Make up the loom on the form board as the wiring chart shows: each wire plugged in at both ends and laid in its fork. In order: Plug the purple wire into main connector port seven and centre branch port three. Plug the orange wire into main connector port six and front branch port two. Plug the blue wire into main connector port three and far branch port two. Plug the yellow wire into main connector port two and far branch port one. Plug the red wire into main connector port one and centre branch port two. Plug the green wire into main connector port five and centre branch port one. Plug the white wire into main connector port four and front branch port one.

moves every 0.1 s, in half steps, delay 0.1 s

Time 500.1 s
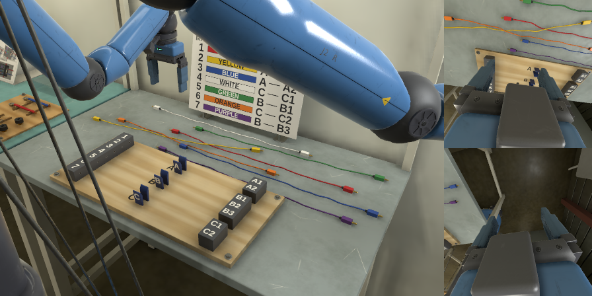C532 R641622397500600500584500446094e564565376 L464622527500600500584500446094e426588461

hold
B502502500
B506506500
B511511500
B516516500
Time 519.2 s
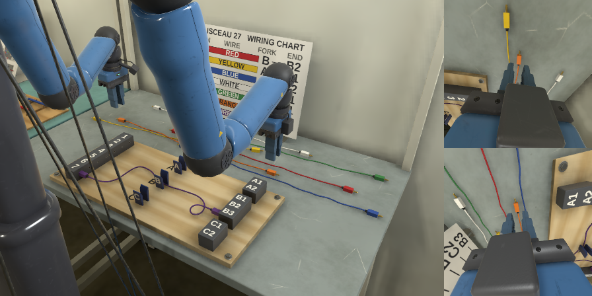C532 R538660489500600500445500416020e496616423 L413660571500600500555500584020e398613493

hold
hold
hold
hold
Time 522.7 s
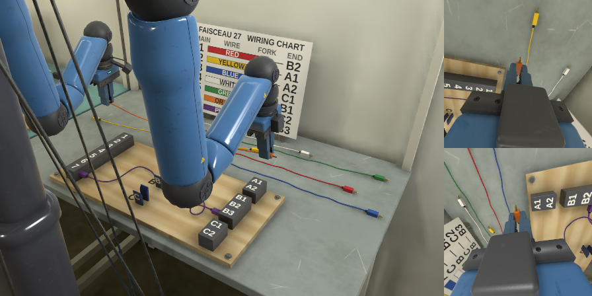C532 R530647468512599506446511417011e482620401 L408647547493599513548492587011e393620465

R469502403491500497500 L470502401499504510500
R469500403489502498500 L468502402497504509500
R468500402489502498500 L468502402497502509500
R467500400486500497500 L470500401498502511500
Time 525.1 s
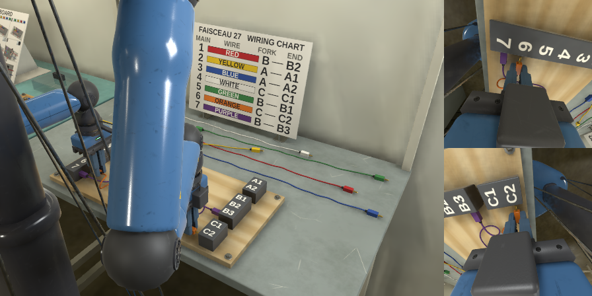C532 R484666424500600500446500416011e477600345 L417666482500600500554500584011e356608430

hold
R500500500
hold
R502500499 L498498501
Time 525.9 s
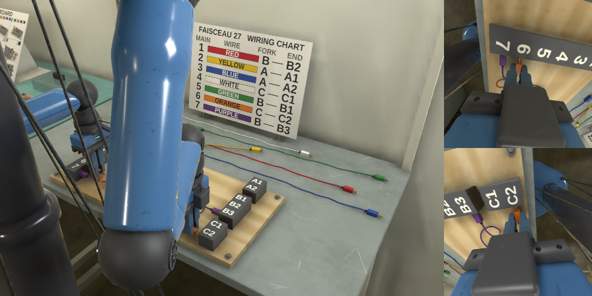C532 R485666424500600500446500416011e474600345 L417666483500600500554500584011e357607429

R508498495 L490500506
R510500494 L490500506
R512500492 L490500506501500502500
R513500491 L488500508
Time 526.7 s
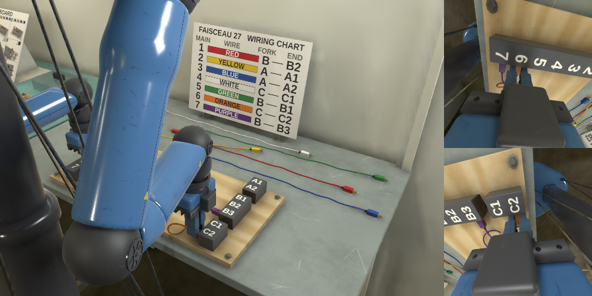C532 R488666422499600501446500416011e464599346 L414666485501600500554500584011e361607424

R503500498498500497510 L498500501502500503510
R500500500498500497509 L500500500502500503509
hold
hold
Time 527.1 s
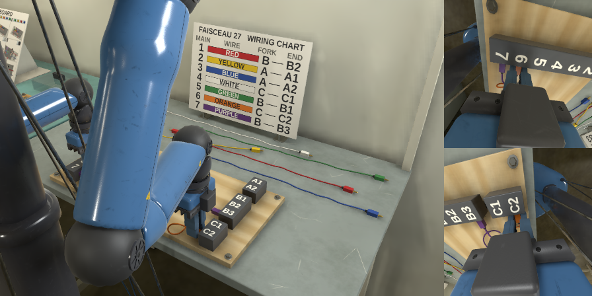C532 R488666423499600500446500416020e466599346 L413666485500600500554500584011e360607425

R499500498
hold
hold
hold
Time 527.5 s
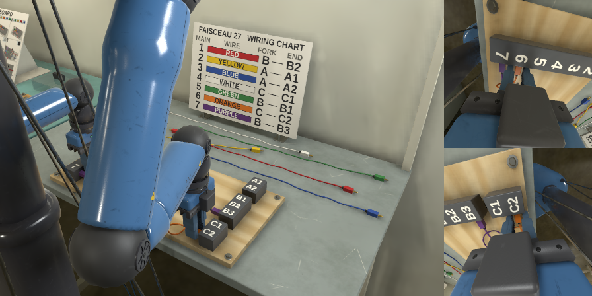C532 R488666422500600500446500416020e467599346 L413666484500600500554500584020e360607425

R500480500499500498500 L502478499
R503460501496500498500 L503458501
R518450505494500499500 L509450506
R537452510494500499500 L519452514
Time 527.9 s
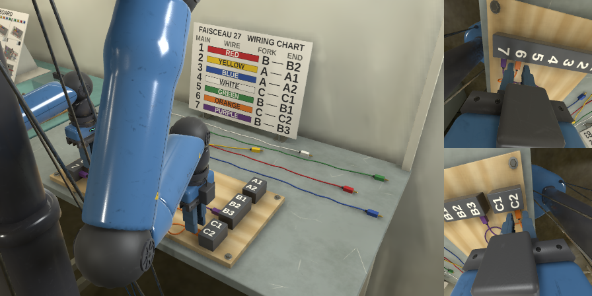C532 R488660422501600498446499416020e468599346 L414660485500600501554500584020e360607426

R559470514496500498500 L532470524
R578490519496500498500 L543490534
R595500522493500497500 L549500540499500498500
R605500523 L555502541
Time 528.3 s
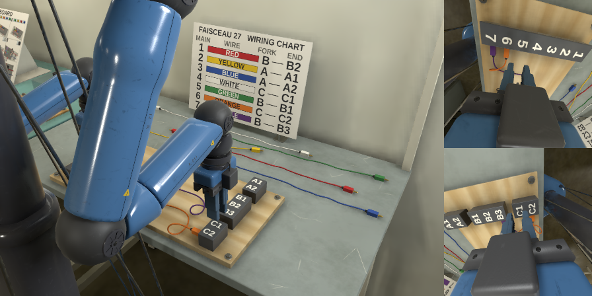C532 R505655426502600494446497416020e455609368 L423655492500600501554499584020e368614436

R609500522496500498500 L556500540
R608500521498500497500 L556498540502500499500
R607500522 L556498540
R607500522501500497500 L555500541
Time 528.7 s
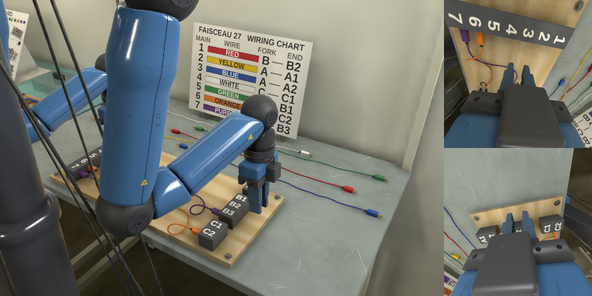C532 R526655431503600493446496416020e462616385 L434655500500600501554499584020e376617445

R608500524502500496500 L555500541
R606500525503500498500 L556500543
R606500525504500500500 L556500543
R606500525 L555500541
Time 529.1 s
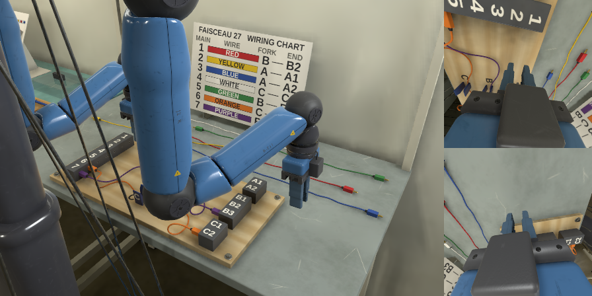C532 R550655436504600495446498416020e479620400 L446655509500600501554499584020e388620456

R605502523503500501500 L555502541
R605504523504500502500 L555504541
R605508523 L555508541
R602512522503500501500 L554514539500500500500
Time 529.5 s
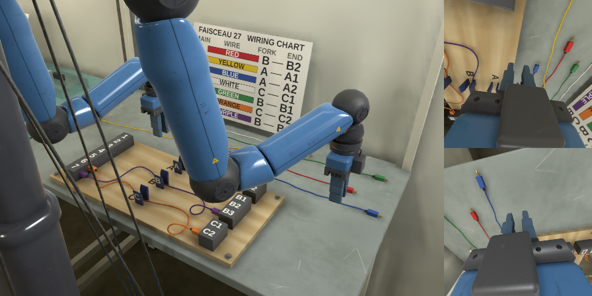C532 R577656441502600497446499416020e505617411 L460656519500600501554499584020e402619469

R591516520503500501500 L547516536
R580516518503500501500 L541516531500500500500
R556514514503500501500 L528512522
R534508509503500501500 L518508513500500500500
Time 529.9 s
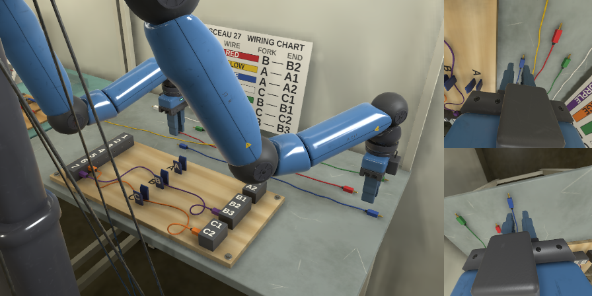C532 R593659445500600499446499416020e518612416 L469660526500600500554500584020e408617474

R515504505 L507504507
L501500502
hold
hold
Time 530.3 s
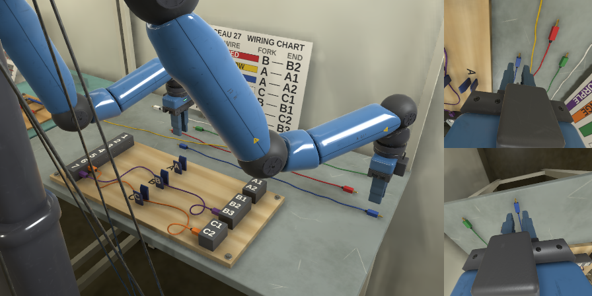C532 R596660446500600500446500416020e522609417 L470661527500600500554500584020e411616476

R498514501 L503514498
R498530504 L509530496
R498544504500502500500 L511542495
R498548504 L510546494
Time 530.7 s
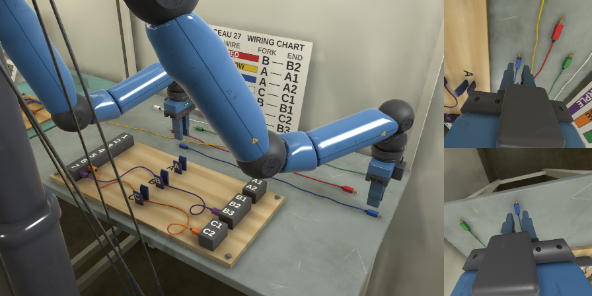C532 R596666446500600500445500416020e522610417 L472666526500600500554500584020e411616476

R498540504 L505540497
R498526501 L502526499
R499514498 L500514500
R500506500 L500506500
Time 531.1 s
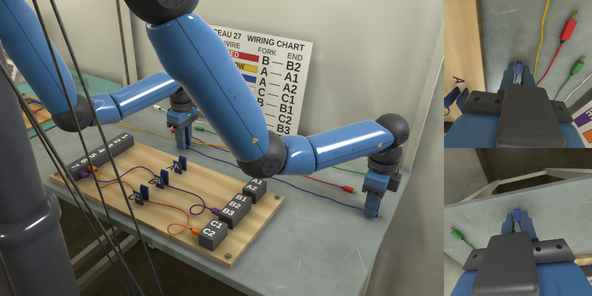C532 R596673447500600500445500417020e522610417 L473673526500600500554500584020e411617476

hold
R500500500
R499500498500500500480 L499500498500500500480
hold
hold
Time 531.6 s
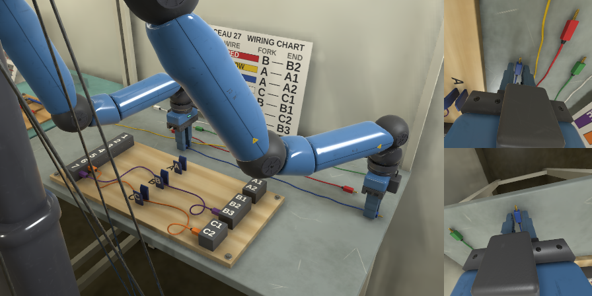C532 R596673447500600500445500417020e521610417 L473673526500600500554500584020e411617475

hold
hold
hold
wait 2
R500478500502500499500 L500480500502500499500
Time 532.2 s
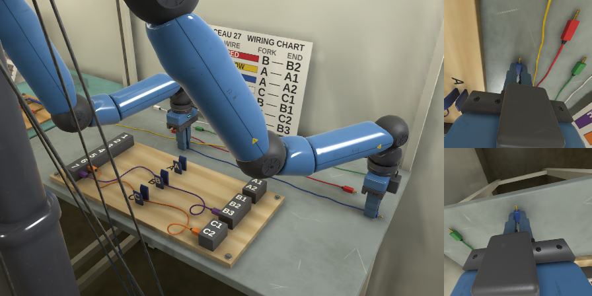C532 R596673447500600500445500417011e521610417 L473673526500600500554500584011e411617475

R500456500503500498500 L500456500502500496500
R500432500502500496500 L500430500504500495500
R497414499502500496500 L496414500505500497500
R487410501 L487412501505500497500
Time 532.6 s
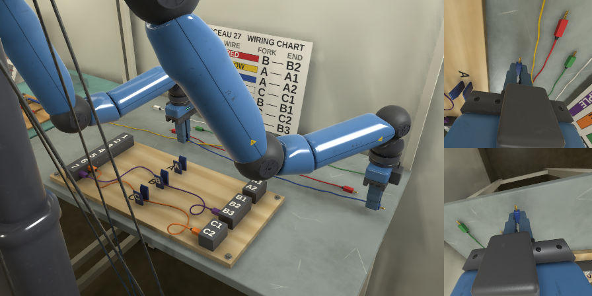C532 R596662447503600502445503417011e520610416 L473662526503600503554496584011e410617475

R472420501503500498500 L472422501505500497500
R446450504502500496500 L446450501503500498500
R419478504502500496500 L421478503503500498500
R403492505503500498500 L403494505503500498500
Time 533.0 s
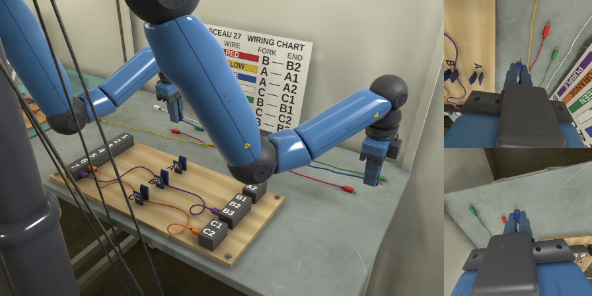C532 R589648447505600504445506417011e515613415 L467648526505600506554492584011e407618473

R394496506503500498500 L396498505504500500500
R392500505503498498500 L395500503
R393502504503498498500 L396500505
R394502506 L396500505
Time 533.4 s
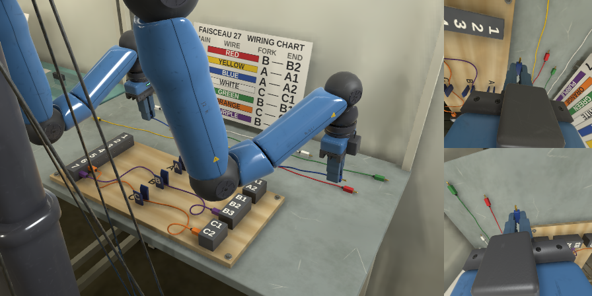C532 R567647448508599506446510417011e497618410 L444647527507599509554489583011e395620464

R397502506503500501500 L398500504501500502500
R406500506 L408500504
R417500503 L421502503
R435504506 L445504500
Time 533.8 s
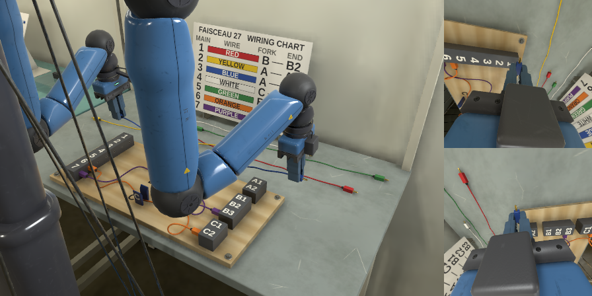C532 R542647449509599508446512417011e478620398 L420647528507599509554489583011e389620454

R450508508502498503500 L472506497
R456510516 L502510485499500503500
R455512526 L527510468
R446502535501500502500 L540500448
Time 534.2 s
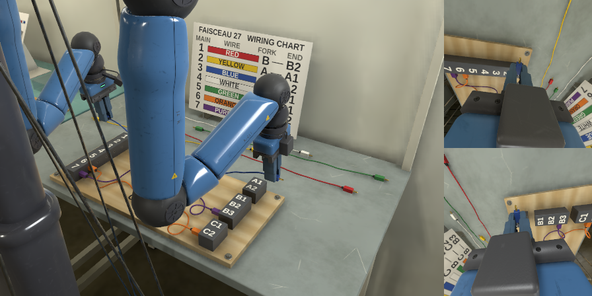C532 R532648452508599509446512416011e475619394 L415649526506599509554489584011e388620451

R435490539504500502500 L543490430497500499500
R430486543 L546486420
R430492543499500503500 L545494421497500499500
R443522534496500505500 L536524437496500500500
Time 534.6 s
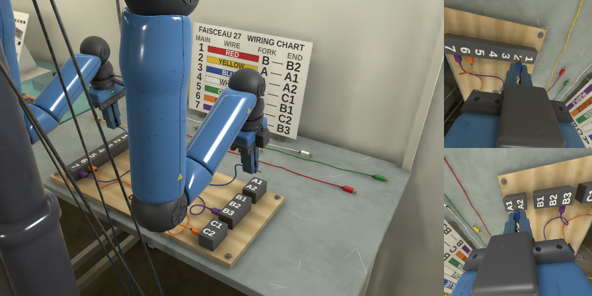C532 R517647461507599510446512417011e477619391 L426647510505600508554490584011e379618444

R463554524494500506500 L524556456492500503500
R483572514494500506500 L512572478492500503500
R496572505494500506500 L504572495493500504500
R500554500493500507500 L502554499493500504500
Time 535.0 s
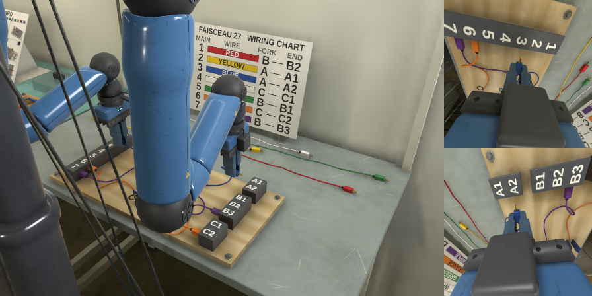C532 R510659466503600505446506416011e478619391 L430659502502600504554496584011e376617443

R500532500492500505500 L500532500493500504500
R502516499 L497516502
R505504497498500501500 L495504503
hold
